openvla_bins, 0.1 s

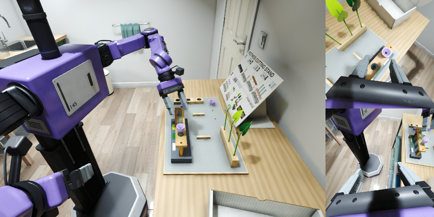R -215 156 398, -4 11 99, 94 -33 8, 94. L 64 3 731, 35 94 0, -87 32 -37, 56. Base. Camera 1449, -6 -82 -57

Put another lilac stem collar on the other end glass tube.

128 128 128 128 128 128 255 130 117 143 129 125 127 151 128 128 128
